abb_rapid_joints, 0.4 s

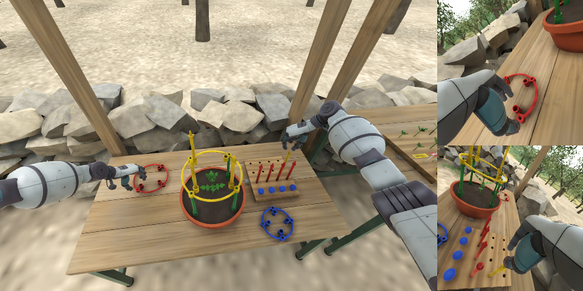R joints 60 33 -34 53 83 -82 -78, 790 -334 240, -2 1 -100, 19 98 1, 7, tips 21 38 153, 24 77 155, 9 55 93. L joints 62 62 -92 74 109 -15 -38, 645 483 68, 1 0 -100, -88 48 -1, 61, tips 22 -17 153, 34 -98 155, 9 -98 154. Torso joints 548. Head 3 46. Camera 136 4 909, 70 4 -72, 5 -100 0
T_ROB_R: MoveAbsJ [59.8,32.6,-34.1,53.1,82.5,-82.0,-78.1], vmax, fine, tool0;
T_ROB_R: g_MoveTo 7.2;
T_ROB_R: Set_thumb [21.1,38.4,153.1];
T_ROB_R: Set_index [23.8,77.5,155.2];
T_ROB_R: Set_middle [8.9,54.5,93.1];
T_ROB_L: MoveAbsJ [62.3,61.8,-91.9,74.2,109.2,-15.1,-37.9], vmax, fine, tool0;
T_ROB_L: g_MoveTo 60.5;
T_ROB_L: Set_thumb [21.5,-17.4,153.0];
T_ROB_L: Set_index [33.7,-98.3,154.5];
T_ROB_L: Set_middle [8.9,-98.4,154.3];
Set_torso [548.3];
Set_head [2.9,45.9];

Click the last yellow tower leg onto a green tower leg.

T_ROB_R: MoveAbsJ [62.3,30.6,-34.5,45.4,81.7,-81.4,-83.2], vmax, fine, tool0;
T_ROB_R: g_MoveTo 7.0;
T_ROB_R: Set_thumb [20.8,38.2,153.1];
T_ROB_R: Set_index [23.8,77.4,155.2];
T_ROB_R: Set_middle [8.8,54.6,93.2];
T_ROB_L: MoveAbsJ [62.2,61.8,-91.7,74.2,109.3,-15.1,-38.1], vmax, fine, tool0;
T_ROB_L: g_MoveTo 60.7;
T_ROB_L: Set_thumb [21.6,-17.5,153.1];
T_ROB_L: Set_index [33.9,-98.7,154.0];
